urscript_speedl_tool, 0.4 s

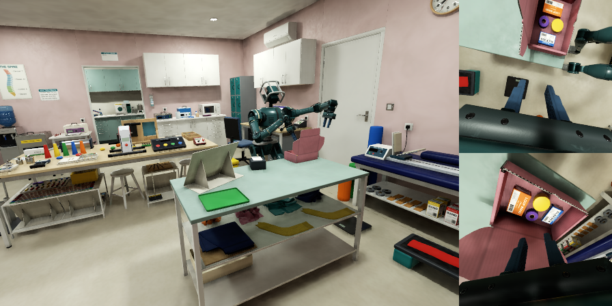R 581 421 1982, 39 89 -24, 44 5 90, 31. L 866 321 2011, -24 97 -5, -41 -5 91, 36. Base. Camera 609, -1 26 97, 100 5 0

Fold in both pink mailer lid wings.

speedl(in_tool([0.045, -0.197, -0.109, -0.47, 0.27, -0.79]), a=5) # right
rq_move(189) # right
speedl(in_tool([0.054, -0.060, 0.051, -0.09, 0.00, -0.03]), a=5) # left
rq_move(172) # left
set_base([0.000, 0.000, 0.000])
